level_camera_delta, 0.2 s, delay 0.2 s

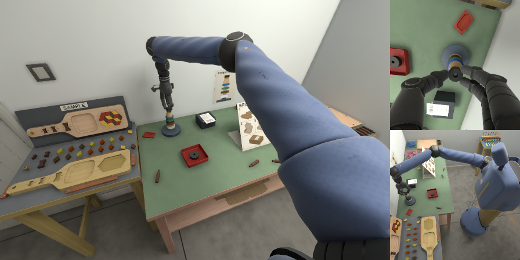R -174 500 845, 1 100 1, -48 0 88, 24, tips 0 -24 177, 15 22 178, -15 22 178. Base. Head -17 39. Camera 701, 0 63 77, 100 0 0

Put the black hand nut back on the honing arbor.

R498498501500569500485t500502500i500499500m500499500 B500500500 E500500
